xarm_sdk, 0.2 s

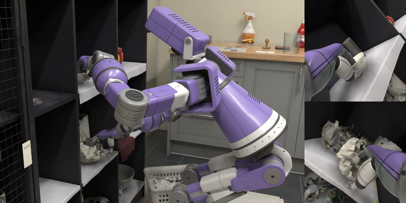R 570 67 556, 30 4 -95, 95 13 30, 63, tips 15 10 124, 21 87 126, 4 88 125, -12 86 122. L 589 157 935, 52 -31 -80, -57 57 -59, 8, tips 17 -39 123, 18 -64 126, 4 -60 125, -12 -61 121. Camera -152 1439 1245, 31 -91 -27, -94 -33 2
right.set_servo_cartesian([570.5, 67.0, 556.4, 162.5, 0.1, 97.6])
right.set_gripper_position(558)
right.move_thumb(15.4, 9.6, 124.4)
right.move_index(21.1, 87.4, 125.6)
right.move_middle(4.2, 87.8, 125.2)
right.move_ring(-12.2, 86.0, 121.5)
left.set_servo_cartesian([588.6, 157.3, 935.0, -143.5, 6.8, -129.7])
left.set_gripper_position(71)
left.move_thumb(17.5, -39.0, 122.6)
left.move_index(18.1, -64.0, 125.6)
left.move_middle(3.7, -59.9, 124.7)
left.move_ring(-11.7, -61.0, 120.6)

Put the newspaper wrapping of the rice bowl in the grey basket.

right.set_servo_cartesian([571.3, 67.0, 554.5, 162.4, 0.0, 97.6])
right.set_gripper_position(559)
right.move_thumb(15.4, 8.6, 124.4)
right.move_index(21.1, 86.0, 125.5)
right.move_middle(4.2, 86.2, 125.2)
right.move_ring(-12.2, 86.5, 121.5)
left.set_servo_cartesian([588.5, 157.1, 935.4, -143.4, 6.8, -129.7])
left.set_gripper_position(252)
left.move_thumb(15.9, -26.4, 124.1)
left.move_index(20.0, -69.8, 125.6)
left.move_middle(3.7, -68.6, 125.6)
left.move_ring(-12.2, -68.7, 121.1)
